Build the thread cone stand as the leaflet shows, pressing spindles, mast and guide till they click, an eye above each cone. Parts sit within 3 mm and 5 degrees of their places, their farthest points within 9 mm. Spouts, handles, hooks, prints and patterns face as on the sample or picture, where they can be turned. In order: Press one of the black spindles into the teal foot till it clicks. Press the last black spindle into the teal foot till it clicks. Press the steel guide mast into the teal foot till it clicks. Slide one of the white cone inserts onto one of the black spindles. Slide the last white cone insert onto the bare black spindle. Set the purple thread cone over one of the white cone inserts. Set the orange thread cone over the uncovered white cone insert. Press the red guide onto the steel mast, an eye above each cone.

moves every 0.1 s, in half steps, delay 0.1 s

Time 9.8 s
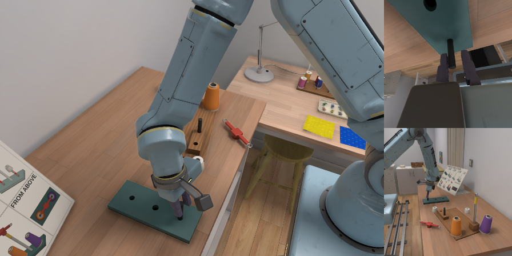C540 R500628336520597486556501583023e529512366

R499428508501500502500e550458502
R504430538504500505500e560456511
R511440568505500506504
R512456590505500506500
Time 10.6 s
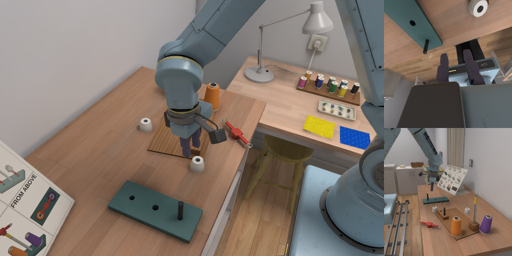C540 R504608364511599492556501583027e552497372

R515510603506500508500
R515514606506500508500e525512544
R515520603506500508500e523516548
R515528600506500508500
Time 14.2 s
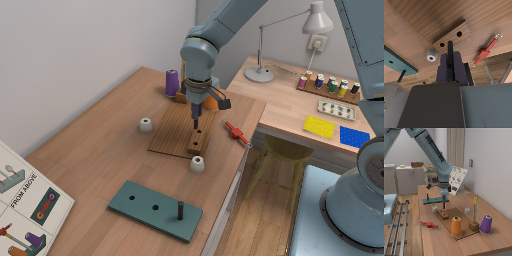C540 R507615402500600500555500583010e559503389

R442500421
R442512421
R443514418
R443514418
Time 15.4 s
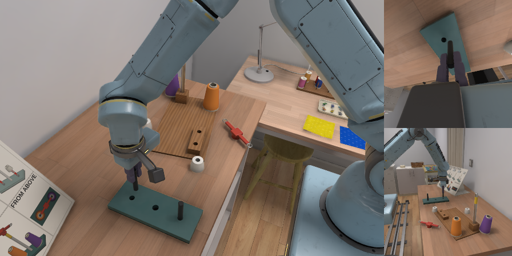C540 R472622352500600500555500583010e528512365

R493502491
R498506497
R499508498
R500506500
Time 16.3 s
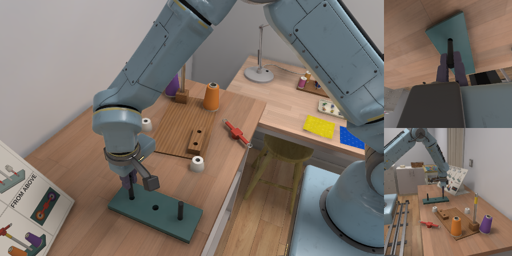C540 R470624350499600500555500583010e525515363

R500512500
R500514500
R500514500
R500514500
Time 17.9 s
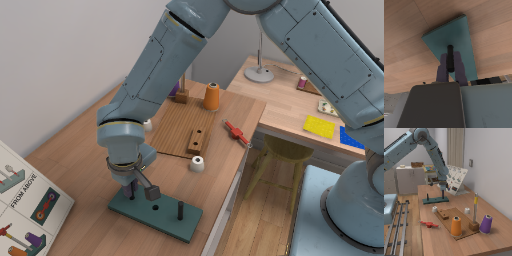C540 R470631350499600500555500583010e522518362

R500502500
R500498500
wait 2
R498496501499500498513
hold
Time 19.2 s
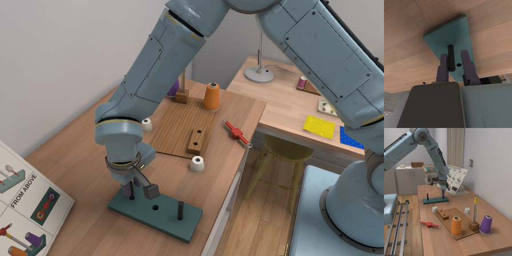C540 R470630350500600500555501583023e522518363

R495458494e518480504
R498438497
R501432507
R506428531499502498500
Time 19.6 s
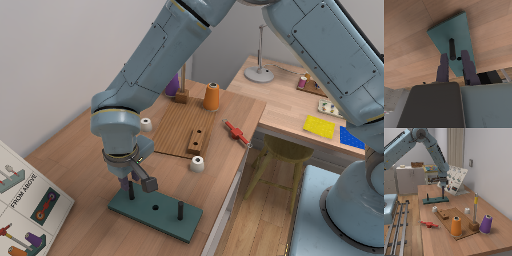C540 R470623349500600500555500583023e525514363

R513432556498504497506
R517438573498504497500
R517444583499504498500
R515448587499504498500
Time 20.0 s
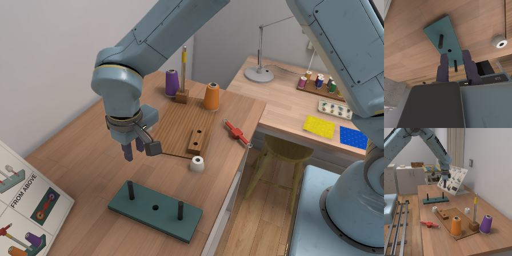C540 R472608360501600499557501582029e535507368

R515454587498506497500
R516456594498506497500
R514460596498504497500e530500538
R514462596498504497500e525504539
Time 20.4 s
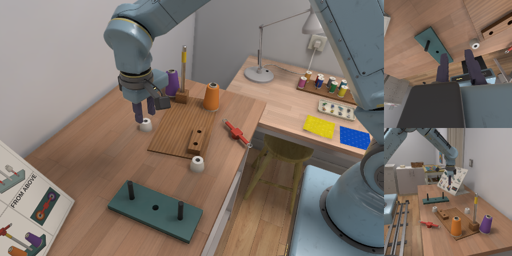C540 R476597379502600497560501580029e544504375

R516464594500504497500e522506534
R517464596500504497500
R518468593498504497500
R521470598498506497500
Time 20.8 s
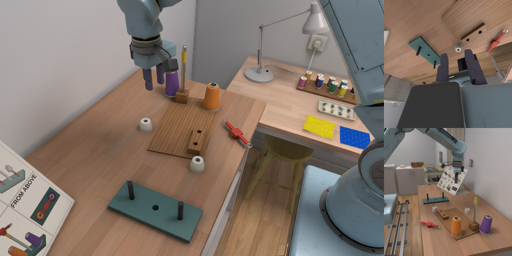C540 R480588400504600496563500578029e549505382

R524472598
R528476597499504498500
R530484596498504497500
R531490598498506497500
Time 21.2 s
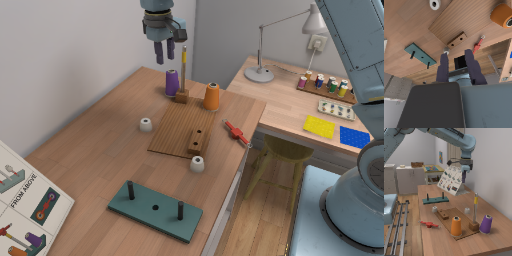C540 R485582421506600494565500576029e551508390

R533498596
R534504595500504497500
R532510589e503542546
R523510571499502498500
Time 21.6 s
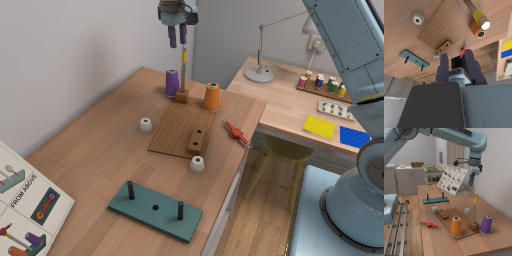C540 R492581443508599493568500573029e552515398

R517508550
R508506527
R506504513
hold
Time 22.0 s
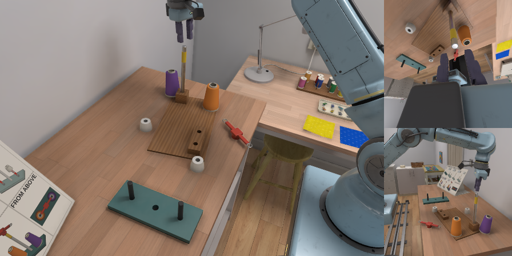C540 R496583454508599492569500573029e552522405

hold
hold
R502516499
R503534498
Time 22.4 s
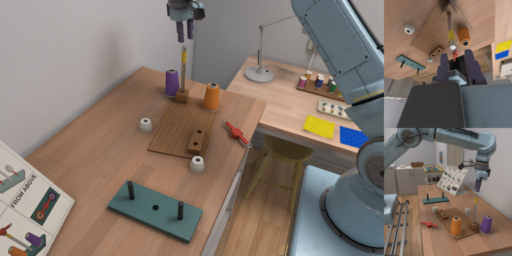C540 R497583455508599492569500573029e552522405

R502546499
R500546500
R501540502
R504532502
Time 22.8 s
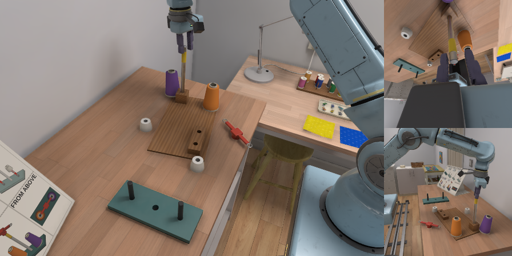C540 R497593455508599492569500573029e552524406

R504520502
R502508503
hold
R501500502
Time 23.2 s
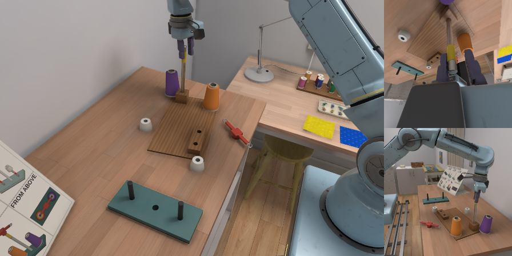C540 R498596455508599492569500573029e552525408

R500500500500502500471
hold
R500500500
hold
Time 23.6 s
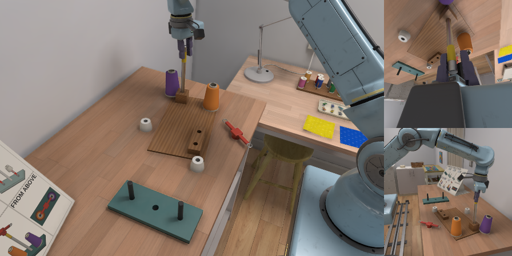C540 R498597455508599492569500572016e553525408

hold
hold
hold
hold
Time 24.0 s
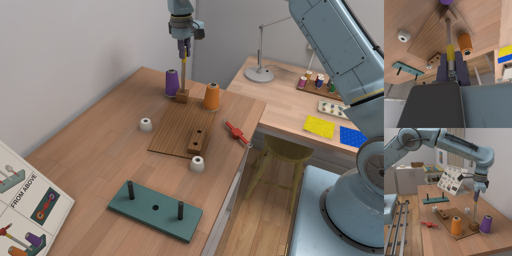C540 R498597456508599492569500572012e553525408

R500474500
R500444500
R499426496
R497424487
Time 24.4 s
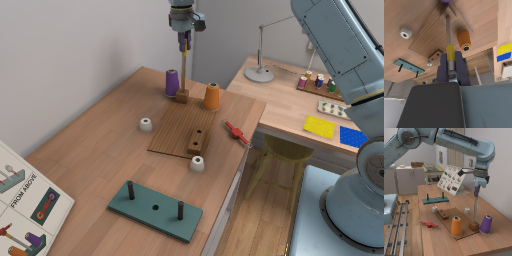C540 R498589455508599492569500572012e553523406

R497430457
R495442425e519442457
R492460402e522438450
R489480396e518444448
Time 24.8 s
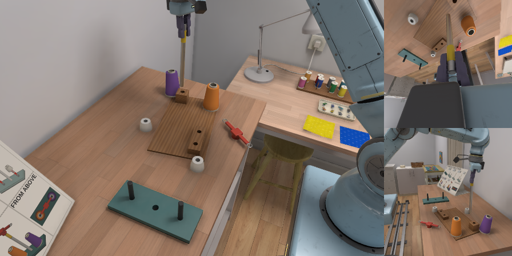C540 R497575443508599492569500572012e555514399

R487492393e513450449
R487498390
R488504392
R489508389
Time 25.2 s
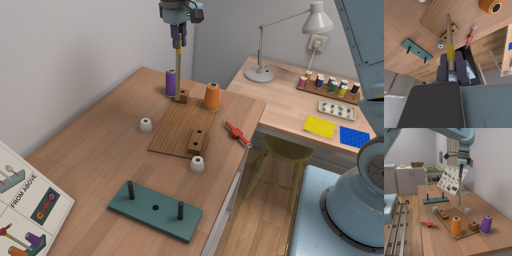C540 R494574420508599492569500572012e558502388

R489510389
R491512392
R493514394
R493516391
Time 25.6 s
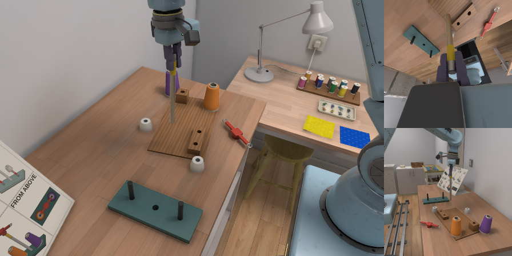C540 R492576396508599492569500572012e559496377

R490520393e495490468
R490524393
R488526395
R487528396
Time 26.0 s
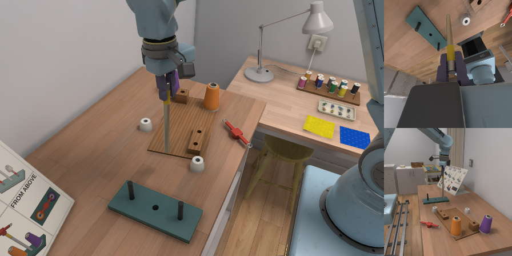C540 R489581372508599492569500572012e557493368

R485532397
R485534400
R488528420498500501500
R491522443
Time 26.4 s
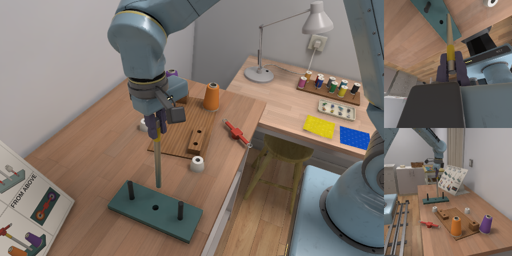C540 R486588350508599492569500572012e551494361

R495512468
R498506484
R499506493
R499508498
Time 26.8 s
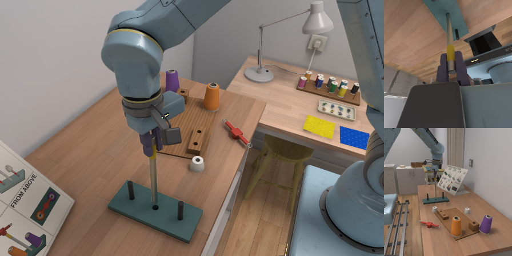C540 R485591343508599491569501572012e548495359

R500506503
hold
hold
hold
R503504498
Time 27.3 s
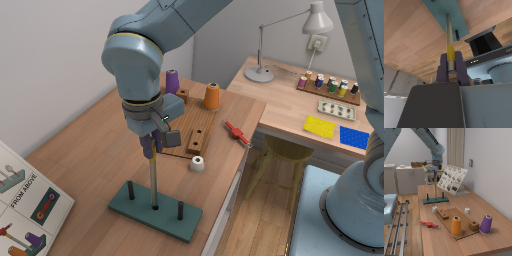C540 R485592344508599491569501572012e547495359

R503510495
R502512496
R500512500
R501514502
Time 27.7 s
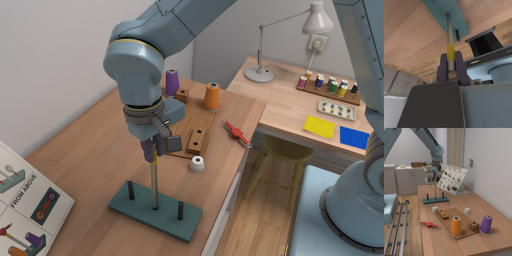C540 R486594343508599491569501572012e546496359

R500514500
R500514500e492508509
R500514500
hold
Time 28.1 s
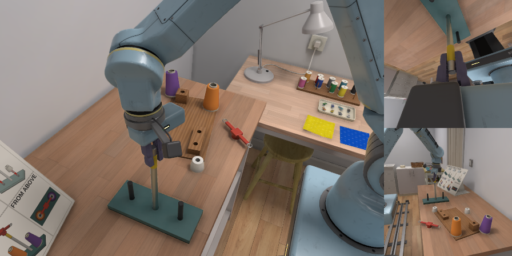C540 R485597343508599491569501572012e545497360

hold
R500510500
R503518500
R503524500
R503530500
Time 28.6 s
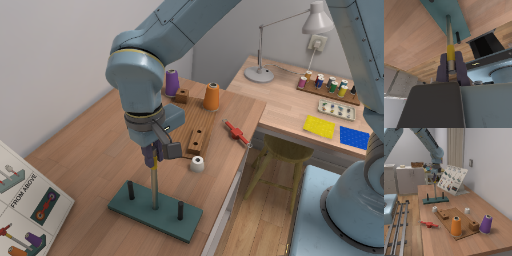C540 R485597343508599491569501572012e544497361

hold
R504526502
hold
hold
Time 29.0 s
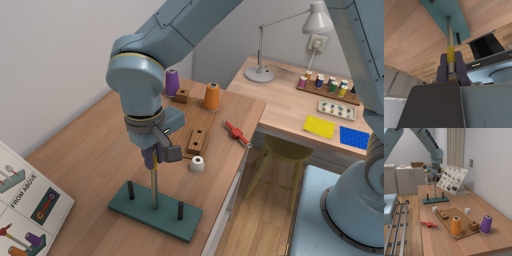C540 R485599343507599492569501573012e544498360

R504516502
R502508503
R501502502
R501498502
R501496502
hold
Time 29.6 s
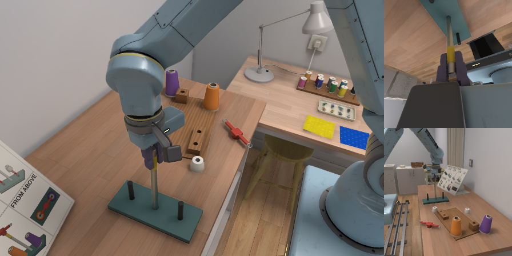C540 R485599343507599492569501572012e544498360

hold
R501496502499500498513
hold
hold
hold
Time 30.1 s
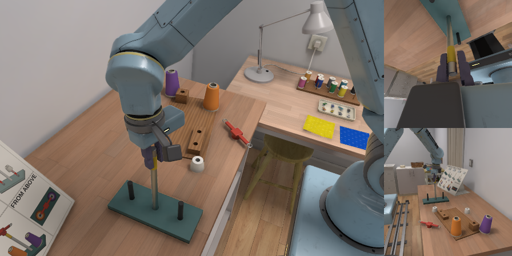C540 R485598343508599492569501573022e544497360

hold
hold
R499480498
R493456495
R493436495501502502500
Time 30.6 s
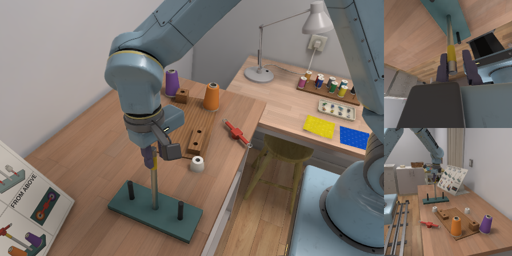C540 R485597343508599491569501573025e545497360

R492430503
R480440529505504503500
R465458556509508505525
R461486579511510507500
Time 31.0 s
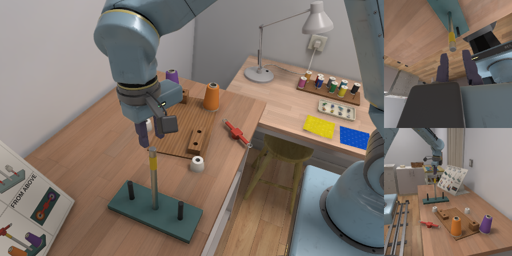C540 R483583345506600493570500571025e550493357

R467512590512510509500
R472530596513512510500
R476542595513512510500e483522536
R479548590512510509500
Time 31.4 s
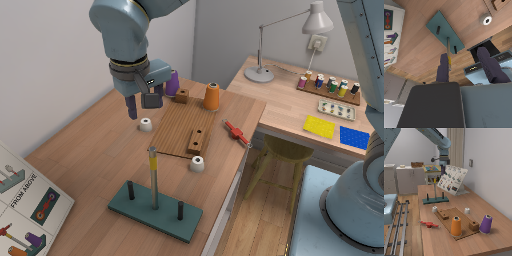C540 R475584364500600502576499565050e548496362

R479556590512510509500
R480558582513510510500
R482562580513512510500
R482566580513512510500
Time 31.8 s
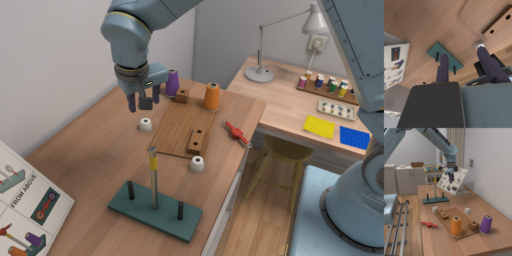C540 R471595383494599511581498559050e542502369

R484570579513510510500
R486570572513510510500
R487574571513512510500
R491574569512510509500
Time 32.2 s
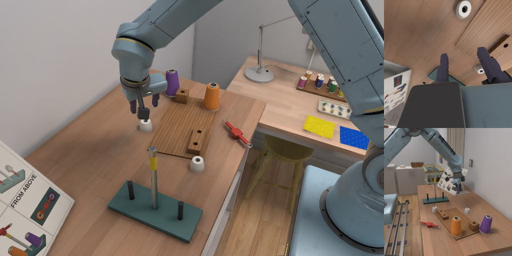C540 R467610401488597521586499552050e535510375

R495574565511510507500
R497558548508506507500
R498540530505504503500
R501524517504504502500
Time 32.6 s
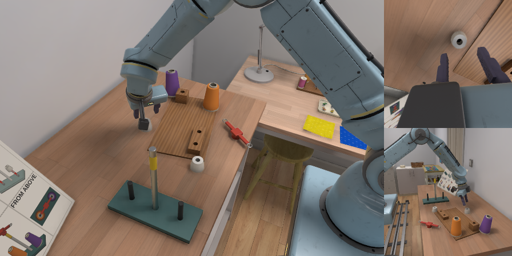C540 R466625414485595529589500546050e528520378

R499512508
hold
hold
R500500500
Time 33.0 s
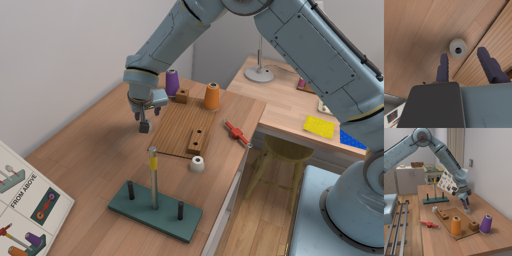C540 R466629417485594531590500544050e526523379

hold
R500504500
R499516498e496510508
R498530497
R500536500
R503532500
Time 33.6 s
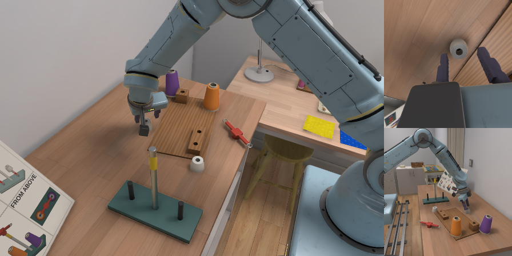C540 R466632417484594531590500544050e525525379

R504520502
R504510502
hold
hold
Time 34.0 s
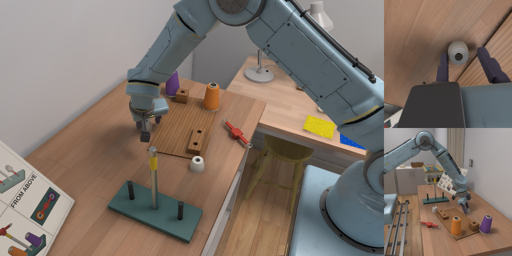C540 R466637417485594531590500544050e523528380

R500500500500500500481
hold
hold
hold
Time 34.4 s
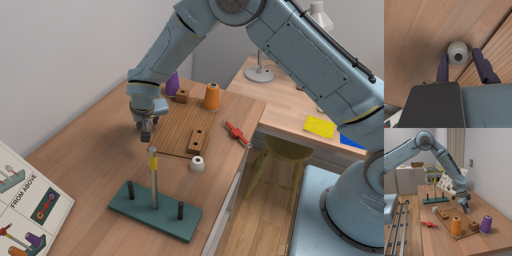C540 R466637417485594531590500544036e523528380

hold
hold
R505478493500500500496
R510456484500502500500
R523442461500504500500
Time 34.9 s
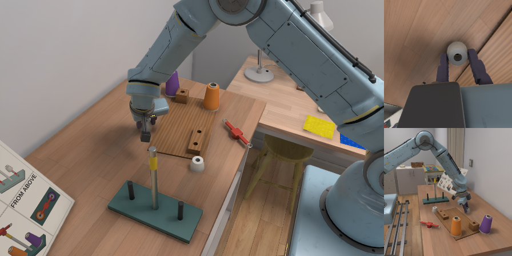C540 R467636417485594531590500544034e523526379

R535442441500506500500
R547446430500506500500
R551454426500506500500
R556460423499506498500
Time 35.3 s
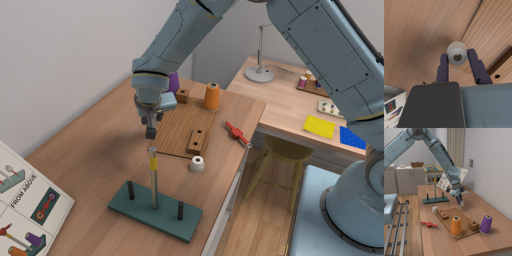C540 R474623405485594531591501541034e529513369

R559464423499506498500
R559468423e539452443
R558470421500504500500e539456443
R556474420500506500500e538462442
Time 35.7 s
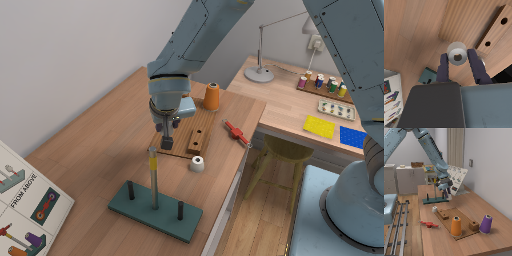C540 R486615388486594532593501538034e537501355

R554480417499506498500
R549486413499506498500
R541490409500506500500
R528500404500506500500
